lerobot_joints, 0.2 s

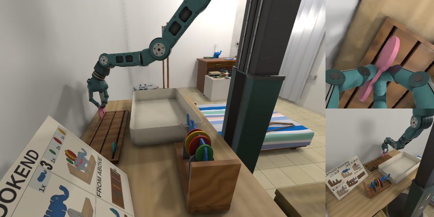R joints 4 32 54 13 -48 159, 619 -22 87, 0 0 -100, -98 -19 0, 1, tips 0 -13 151, 6 3 150, -6 3 149. Torso joints 783. Base. Camera 230 681 404, 8 -90 -42, -100 -7 -2
{"j1.pos": 4.3, "j2.pos": 32.2, "j3.pos": 54.4, "j4.pos": 13.2, "j5.pos": -48.4, "j6.pos": 159.1, "grip.pos": 1, "thumb_x.pos": 0.0, "thumb_y.pos": -13.0, "thumb_z.pos": 151.4, "index_x.pos": 5.9, "index_y.pos": 3.4, "index_z.pos": 149.8, "middle_x.pos": -6.0, "middle_y.pos": 3.5, "middle_z.pos": 148.6, "t1.pos": 783.2, "forward.pos": 0.0, "left.pos": 0.0, "turn_left.pos": 0.0}

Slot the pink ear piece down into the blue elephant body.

{"j1.pos": 4.3, "j2.pos": 32.1, "j3.pos": 54.9, "j4.pos": 13.1, "j5.pos": -48.8, "j6.pos": 159.2, "grip.pos": 8, "thumb_x.pos": 0.0, "thumb_y.pos": 9.0, "thumb_z.pos": 137.9, "index_x.pos": -15.5, "index_y.pos": -9.7, "index_z.pos": 132.6, "middle_x.pos": 13.9, "middle_y.pos": -8.2, "middle_z.pos": 132.8, "t1.pos": 783.2, "forward.pos": -0.1, "left.pos": 0.0, "turn_left.pos": 0.0}
